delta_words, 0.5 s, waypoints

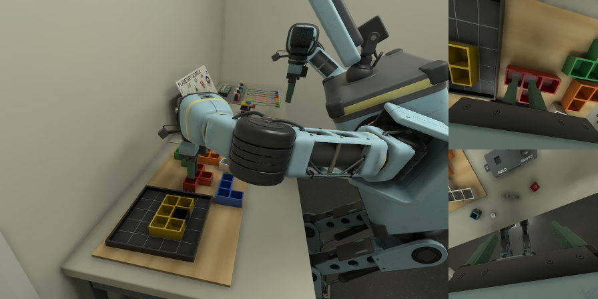R 278 252 912, 0 100 0, 32 0 95, 110. L -73 430 605, 0 100 1, 19 -1 98, 22. Base. Camera 1290, 3 49 87, 100 -6 0

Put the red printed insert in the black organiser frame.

L down 28
